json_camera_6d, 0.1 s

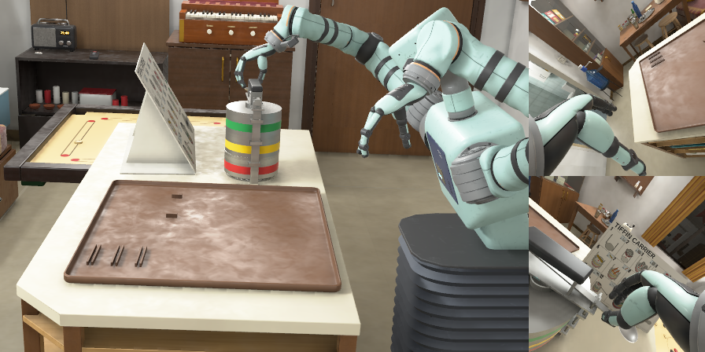R -37 -242 2009, -12 97 19, -99 -11 -2, 20, tips 13 23 105, 20 56 105, 5 56 105. L 210 -51 1321, -5 95 32, 85 -13 50, 81, tips 13 10 103, 18 -89 104, 3 -90 105. Base. Camera 640, 5 -94 -33
{"right": {"position": [-0.037, -0.242, 2.009], "rotation": [0.002, 0.195, -0.981, -0.993, -0.113, -0.025], "gripper": 0.020, "thumb": [0.013, 0.023, 0.105], "index": [0.020, 0.056, 0.105], "middle": [0.005, 0.056, 0.105]}, "left": {"position": [0.210, -0.051, 1.321], "rotation": [-0.517, -0.299, 0.802, 0.855, -0.128, 0.503], "gripper": 0.081, "thumb": [0.013, 0.010, 0.103], "index": [0.018, -0.089, 0.104], "middle": [0.003, -0.090, 0.105]}, "base": [0.000, 0.000, 0.000]}

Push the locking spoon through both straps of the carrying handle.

{"right": {"position": [-0.037, -0.252, 2.014], "rotation": [0.003, 0.196, -0.981, -0.993, -0.113, -0.026], "gripper": 0.020, "thumb": [0.013, 0.023, 0.105], "index": [0.020, 0.055, 0.105], "middle": [0.005, 0.055, 0.105]}, "left": {"position": [0.209, -0.051, 1.321], "rotation": [-0.517, -0.299, 0.802, 0.854, -0.127, 0.504], "gripper": 0.081, "thumb": [0.013, 0.010, 0.103], "index": [0.018, -0.089, 0.104], "middle": [0.003, -0.090, 0.105]}, "base": [0.000, 0.000, 0.000]}
